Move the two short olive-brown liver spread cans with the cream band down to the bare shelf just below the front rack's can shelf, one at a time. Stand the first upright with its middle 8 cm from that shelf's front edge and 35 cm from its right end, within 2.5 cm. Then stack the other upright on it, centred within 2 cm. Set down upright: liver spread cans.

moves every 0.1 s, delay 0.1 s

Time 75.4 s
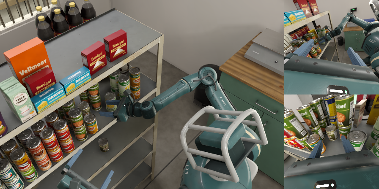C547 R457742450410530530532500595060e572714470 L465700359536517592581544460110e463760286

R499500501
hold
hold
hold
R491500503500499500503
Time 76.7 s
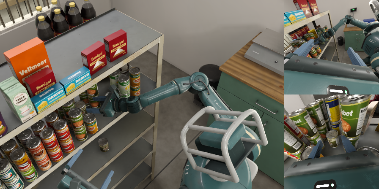C547 R442742455409531527528500596063e562717466 L465700359536517592581544460110e464760286

hold
hold
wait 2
R500500500499501498500
R500498499498503496500
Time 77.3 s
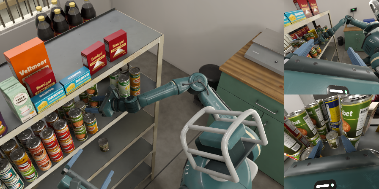C547 R441742456409531527529500596063e561718465 L465700359536517592581544460110e464760286

R500497499498505494500
R500496498497505494497
R500497497497505494500
R500498498497506493500e493492487
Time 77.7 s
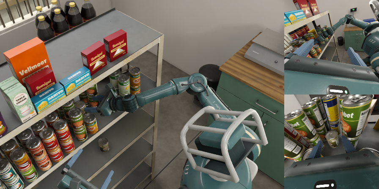C547 R441741455413539531534501594060e560715462 L465700359536517592581544460110e464760286

R499499499497506493500
R499500499497505494500
R498500500497505494500
R497500500497506493500
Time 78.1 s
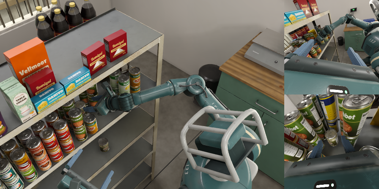C547 R440741455420548536542502591060e556713457 L465700359536517592581544460110e463760287

R496500500497506493500
R495501500498505494500
R496502501498504495500
R496502501498504496500
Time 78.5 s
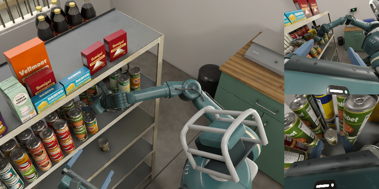C547 R439741455429558541550501587060e551714451 L465700359536517592581544460110e463760286

R494501501498503497500
R492501501
R492501502
R494501502
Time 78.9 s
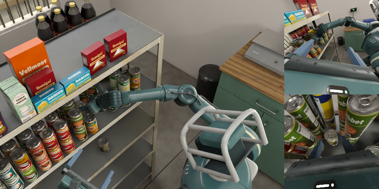C547 R436741455434562542554500584060e546716446 L465700359536517592581544460110e463760286

hold
hold
hold
hold
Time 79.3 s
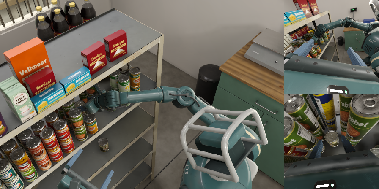C547 R435742456433562542553501584060e545717444 L465700359536517592581544460110e463760286

hold
R496504502500500499500
R492509505
R490512506
R490512506
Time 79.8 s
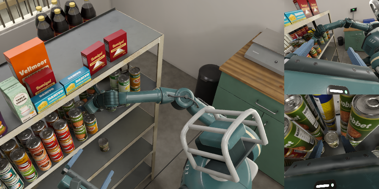C547 R433743456434562542554500584060e543719443 L465700359536517592581544460110e463760287

R491510505
R492508504
R493506504
R494505504
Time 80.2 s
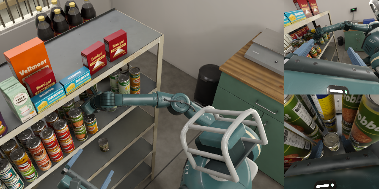C547 R429748459434563542553500585060e540724440 L465700359536517592581544460110e463760287

R496503503
hold
hold
R500499500500500500480
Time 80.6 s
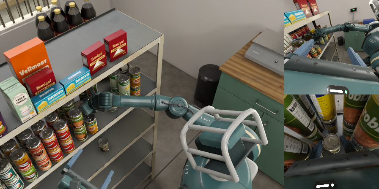C547 R427749460434563542553500585060e538727438 L465700359536517592581544460110e463760286

hold
hold
hold
hold
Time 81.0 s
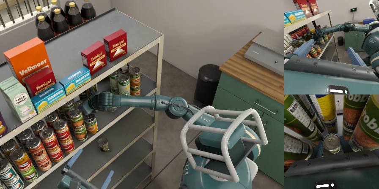C547 R427749460434563542553500585052e538727438 L465700359536517592581544460110e463760286

hold
R505496497
R509491494
R512487494
R514487493
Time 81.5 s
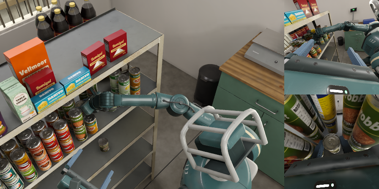C547 R428748459434563542553500585052e540724440 L465700359536517592581544460110e463760286

R516488493
R518489493
R520490493
R522491493
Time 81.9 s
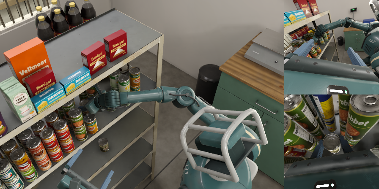C547 R435743456434562542553500585052e546717446 L465700359536517592581544460110e463760287

R524493494
R526494495
R528494497e523483512
R530495497
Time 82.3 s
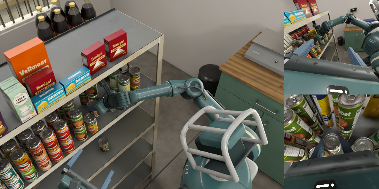C547 R446739453434562542553500585052e554710452 L465700359536517592581544460110e463760287

R532496497
R533496498
R534496497
R535500495
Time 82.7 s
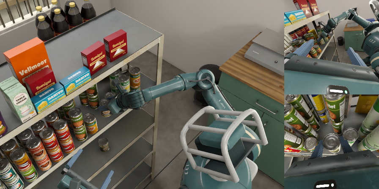C547 R460737452434562542553500585052e566704458 L465700359536517592581544460110e463760286

R533511495
R528524496500501500500
R520539499500505499500
R513548501500509499500e492506501
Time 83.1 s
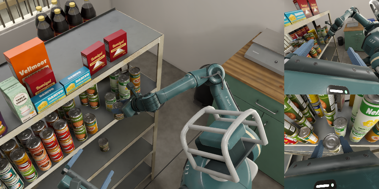C547 R474742450434562542554500584052e576702463 L465700359536517592581544460110e463760286

R508552502500510499500e485509499
R505553502500509500500e481513499
R504553503499508500500e479517499
R503552503499507500500e478520500
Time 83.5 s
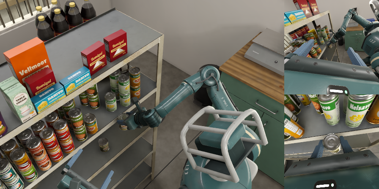C547 R479764451440562550565500576052e570706464 L465700359536517592581544460110e464760286

R503552504500507500500e476523499
R503552504500507500500e476525498
R503553503500507500500e476528497
R503552503500508500500e477529496
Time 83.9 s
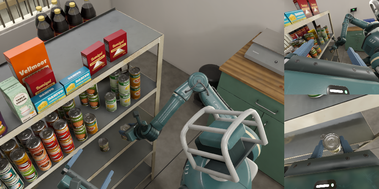C547 R480784452445563556572500570052e560716463 L465700359536517592581544460110e463760286

R503549503500507500500e478532495
R503546503500506500500e482530496
R503535502500505500500
R502524501500504499500
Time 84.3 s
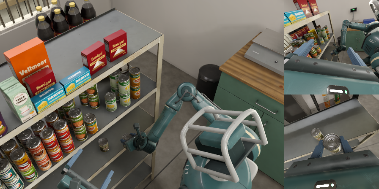C547 R481807453452562561579500562052e551729462 L465700359536517592581544460110e463760286

R501511500
hold
hold
hold
